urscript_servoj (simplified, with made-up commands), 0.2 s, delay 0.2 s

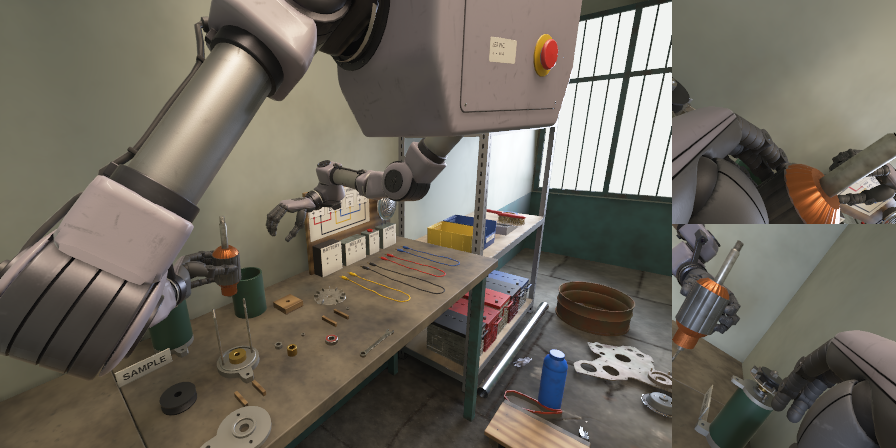R joints 33 -12 62 60 -85 -82, 556 54 257, 1 55 -83, 3 83 55, 36, tips 15 21 124, 23 73 126, 5 73 126, -13 73 122, -34 73 109. L joints -20 42 101 135 -35 -16, 405 261 276, 18 -97 -15, -98 -18 0, 53, tips 8 -14 124, 23 -80 126, 5 -83 125, -14 -84 121, -34 -76 109. Torso joints 685. Base. Camera -315 409 556, 81 -51 -29, -55 -83 -6
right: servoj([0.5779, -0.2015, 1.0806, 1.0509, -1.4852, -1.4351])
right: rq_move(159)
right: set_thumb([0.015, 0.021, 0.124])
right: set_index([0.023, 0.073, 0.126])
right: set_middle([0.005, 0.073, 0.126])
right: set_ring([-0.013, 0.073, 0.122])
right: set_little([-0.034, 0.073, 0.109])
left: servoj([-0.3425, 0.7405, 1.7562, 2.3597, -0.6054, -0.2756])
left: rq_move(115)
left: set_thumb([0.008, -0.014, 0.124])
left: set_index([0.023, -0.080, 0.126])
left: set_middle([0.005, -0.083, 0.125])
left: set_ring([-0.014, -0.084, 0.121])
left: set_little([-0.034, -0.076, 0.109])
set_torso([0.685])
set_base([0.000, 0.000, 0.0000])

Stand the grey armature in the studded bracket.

right: servoj([0.5822, -0.2018, 1.0723, 1.0518, -1.4822, -1.4385])
right: rq_move(157)
right: set_index([0.022, 0.073, 0.126])
right: set_middle([0.005, 0.073, 0.125])
right: set_little([-0.033, 0.073, 0.109])
left: servoj([-0.2851, 0.6695, 1.6009, 2.3665, -0.7061, -0.3578])
left: rq_move(155)
left: set_thumb([0.019, -0.066, 0.104])
left: set_index([0.022, -0.051, 0.118])
left: set_middle([0.005, -0.065, 0.121])
left: set_ring([-0.013, -0.076, 0.121])
left: set_little([-0.033, -0.075, 0.110])
set_base([0.000, 0.000, -0.0001])
